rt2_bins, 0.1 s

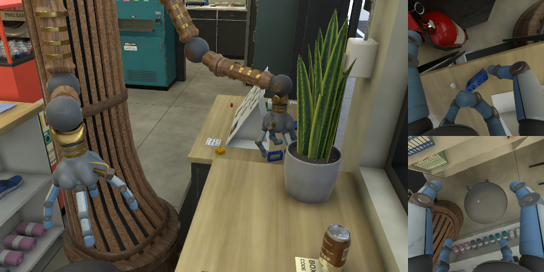R 444 -500 898, 12 0 -99, -70 -71 -8, 195, tips 0 -110 179, 109 0 179, 0 109 179, -109 0 179. L 691 246 800, 4 -3 -100, -66 -75 0, 80, tips 0 50 179, 140 0 161, 0 -50 179, 26 0 113. Base. Camera 1064 -957 1487, -46 77 -45, 86 52 0

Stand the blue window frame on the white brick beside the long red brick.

0 128 128 128 128 128 128 0 128 128 128 128 128 128 128 128 128 128 128 128 128 128 127 128 128 128 151 128 128 128 128 128 128 128 128 128 128 128 128 128 128 128
